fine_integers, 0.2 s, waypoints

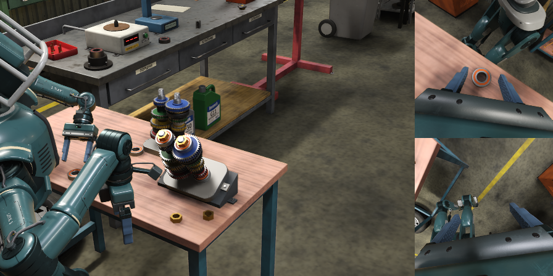R 279 -348 224, -1 0 -100, 0 -100 0, 110. L 224 296 65, -36 -63 -69, -87 49 0, 68. Base. Camera 150 -1395 985, 27 84 -46, 95 -32 -2
27914,-34790,22397,31411,8,-116,11000,22375,29582,6513,12050,-20687,5140,6845,0,0,0

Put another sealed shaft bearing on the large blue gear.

27896,-34769,22394,31412,7,-119,11000,21910,28819,4314,12045,-20691,5143,6845,-9,7,-2
